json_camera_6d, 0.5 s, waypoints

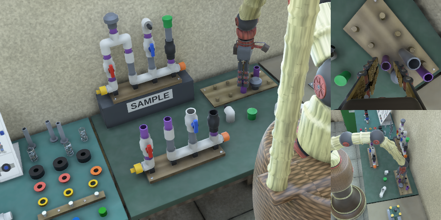R 336 -132 1662, 9 76 64, 32 -63 70, 40. Base. Camera 1087, -9 -76 -65
{"arm": {"position": [0.336, -0.132, 1.662], "rotation": [-0.943, -0.139, 0.302, 0.319, -0.634, 0.704], "gripper": 0.040}, "base": [0.000, 0.000, 0.000]}

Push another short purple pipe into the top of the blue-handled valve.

{"arm": {"position": [0.337, -0.120, 1.672], "rotation": [-0.943, -0.137, 0.303, 0.318, -0.638, 0.701], "gripper": 0.034}, "base": [0.000, 0.000, 0.000]}
